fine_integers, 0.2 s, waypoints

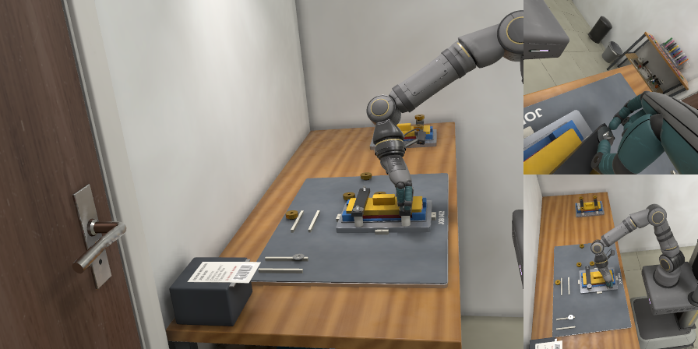R 398 47 817, 0 0 -100, -25 97 0, 10, tips 14 23 91, 15 54 92, 5 38 53. Base. Camera 285 1287 1338, 30 -90 -31, -95 -27 -14
39818,4710,81673,-3879,31172,-49,1006,1438,2331,9078,1454,5434,9188,531,3760,5253,0,0,0

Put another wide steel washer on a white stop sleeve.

39830,4694,81690,-3707,31188,16,1538,1389,1824,9079,1403,5994,9141,531,3711,5448,-9,-8,-1
